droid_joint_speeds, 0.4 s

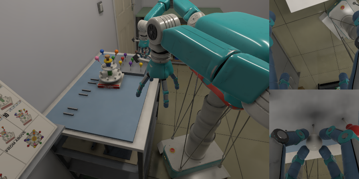R joints 36 107 -55 125 -87 65 28, 303 -470 947, 0 0 -100, -100 -7 0, 26, tips 0 -20 123, 20 0 123, 0 20 123, -20 0 123. L joints 98 48 -69 100 -74 96 -16, 429 128 1125, 0 0 -100, 0 -100 0, 126, tips 0 73 123, 73 0 123, 0 -73 123, -73 0 123. Torso joints 480. Base. Camera 593 505 1473, -16 -75 -64, -97 24 -4

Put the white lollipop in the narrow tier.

[0.01, 0.01, 0.01, 0.00, 0.02, 0.02, -0.01, 0.83, 0.000, 0.002, -0.001, -0.004, 0.000, -0.003, 0.000, 0.000, -0.001, 0.000, 0.000, 0.000, 0.00, 0.00, 0.00, 0.00, 0.00, 0.00, 0.00, 0.00, 0.000, 0.000, 0.000, 0.000, 0.000, 0.000, 0.000, 0.000, 0.000, 0.000, 0.000, 0.000, 0.000, 0.000, 0.000, 0.000]
